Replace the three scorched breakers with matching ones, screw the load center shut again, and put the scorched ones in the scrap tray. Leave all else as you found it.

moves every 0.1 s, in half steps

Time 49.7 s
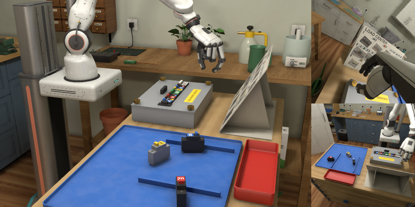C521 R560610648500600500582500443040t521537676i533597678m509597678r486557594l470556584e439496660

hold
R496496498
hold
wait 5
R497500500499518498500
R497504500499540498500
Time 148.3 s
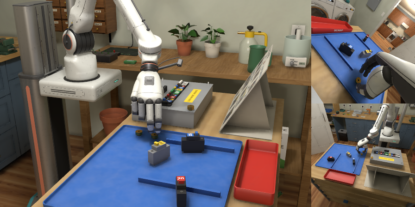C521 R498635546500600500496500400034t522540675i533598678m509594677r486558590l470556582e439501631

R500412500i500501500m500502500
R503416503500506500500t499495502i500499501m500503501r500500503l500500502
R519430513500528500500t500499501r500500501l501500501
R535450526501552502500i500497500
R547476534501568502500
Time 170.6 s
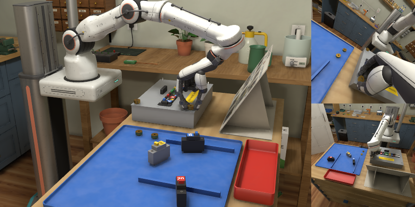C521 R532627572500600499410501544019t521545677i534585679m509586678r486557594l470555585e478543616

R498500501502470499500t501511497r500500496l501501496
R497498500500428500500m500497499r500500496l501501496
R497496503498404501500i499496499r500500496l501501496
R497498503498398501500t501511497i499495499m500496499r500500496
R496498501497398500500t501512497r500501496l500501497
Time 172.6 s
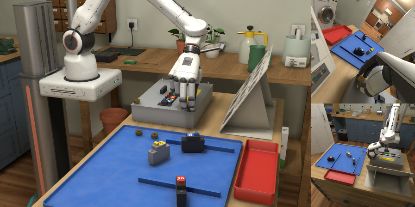C521 R532627571501600500456500410026t521542677i534589678m509589677r487558581l469559573e459509638

R498500501501602502500l500500501
R500502500501602502500i500501500m500501501r499499503l500499502
R500502500501600502500i500501500m500502501r499499508l501497508
R498502501503600500500r499499506l501498505
R497502500503600500500r500500504l502497505
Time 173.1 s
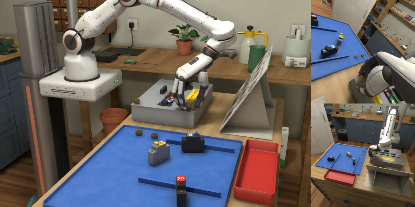C521 R532627572501600499401501483029t521541677i534591678m509591678r486557587l469557579e476530627

R497500500503600500500r500500503l501498504
R498502501503584500500t500505500i500496500m500495500r500500506l501499505
R498500501502550499500
R498500501502522499500t500505500i500495500m500495500l500501502
Rt500505500i500495500m500495500
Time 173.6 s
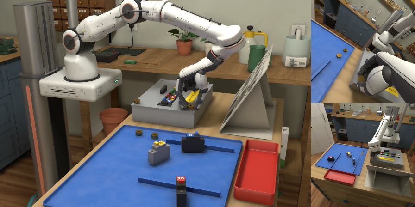C521 R532627572500600499410500543021t522545677i534587678m509587678r486557593l470555584e478543617

Rt500501500i499500500m500499500
R498498501502500499500t500506498i499499499m500498498r500500499l500500499
Rt501510496i499497498m500496497r500500496l501500496
Rt501512496i500495498m500494497
R497498503500480500500r500500496l501501496
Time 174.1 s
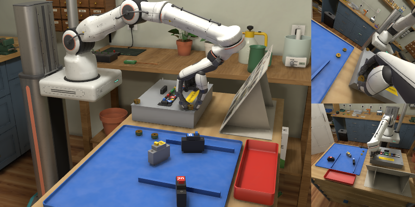C521 R532627572500600500410500544018t522547676i533586677m509586677r486557591l470556582e478544616

R496498501499440498500t500507499i500497500m499496499r500500496l501501496
R496496501499410498500t500508498r500501496
R496496501498400501500t501510498m500496499r500501496l500501497
R497498500498398501500t501512497i499496499r500501496l500501497
R497498500497398500500r500501496l500501497
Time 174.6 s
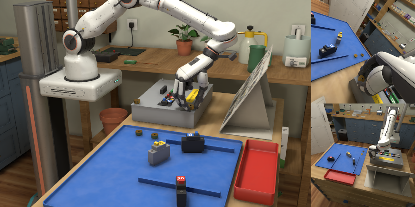C521 R532627572501600501403501477018t522546676i534585678m509585677r486558585l470557577e474527629

R497498500497398500500m500495498r500501496l500501497
R497498500497398500500t501511497l500501497
R497498500497400500500r499502498l500501498
R497498500497402500500
R497498500499404498500
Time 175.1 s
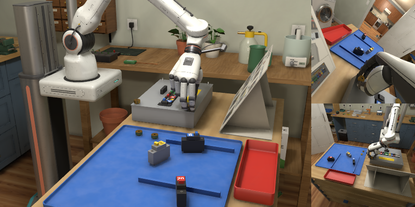C521 R532627572500600500463500407017t522547676i533585678m509585677r486559580l469559573e457507639

R497500500499404498500r500502499
R497500500499414498500t500507498i500498499m500497499r500501499
R497498500500452497500t500502500i500499500m500499500r500499500
R499498498500496497500t500499500i500501500m500501500r500499500
R499500498500546497500t500498500i500501500m500501500
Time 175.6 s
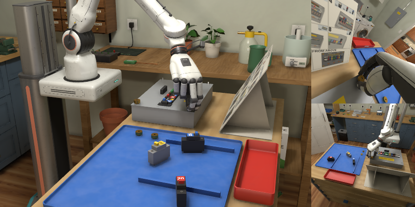C521 R532627572500600500526500403019t522546677i534586678m509586678r486560580l469559572e445501641

R499500498499582498500t500498500i500502500m500502500
R500498500498598501500t500498500i500503500m500503500
R500498500500602503500t500497500i500504500m500504500
R500500500501600502500t501497500
R500500500501600502500i500501500
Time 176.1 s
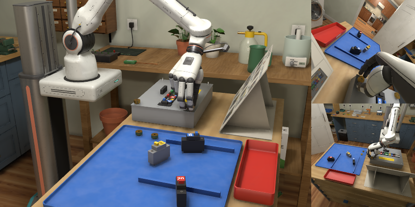C521 R532627572502600500444501417028t521541677i534590678m509591678r486560580l469559572e462512637

R498500501501600502500t500499500i500501500m500501500r500500505l501498505
R498502501501600502500r500498505l500498505
R498502501501600502500r500498510l501498508
R499502498503600500500
R499502498504600499500r500499506l501499506
